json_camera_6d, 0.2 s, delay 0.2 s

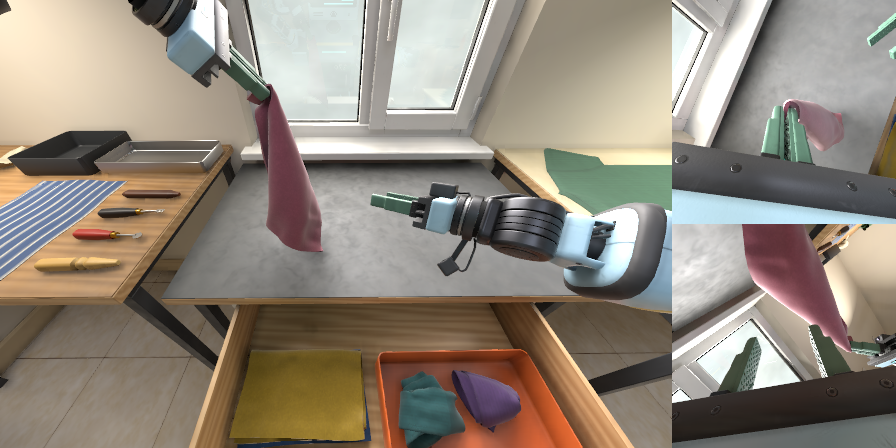R 93 -46 420, -80 -26 55, -59 16 -79, 55. L -123 -219 362, 48 20 86, 19 93 -32, 3. Base. Head 0 43. Camera 611, 0 -73 -68
{"right": {"position": [0.093, -0.046, 0.420], "rotation": [-0.116, 0.953, 0.279, -0.592, 0.160, -0.790], "gripper": 0.055}, "left": {"position": [-0.123, -0.219, 0.362], "rotation": [0.859, -0.314, -0.403, 0.187, 0.927, -0.325], "gripper": 0.003}, "base": [0.000, 0.000, 0.000], "head": [-0.001, 0.750]}

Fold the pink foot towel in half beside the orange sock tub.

{"right": {"position": [0.093, -0.050, 0.419], "rotation": [-0.055, 0.896, 0.440, -0.600, 0.323, -0.732], "gripper": 0.055}, "left": {"position": [-0.126, -0.219, 0.333], "rotation": [0.940, -0.192, -0.284, 0.113, 0.956, -0.272], "gripper": 0.000}, "base": [0.000, 0.000, 0.000], "head": [0.000, 0.751]}
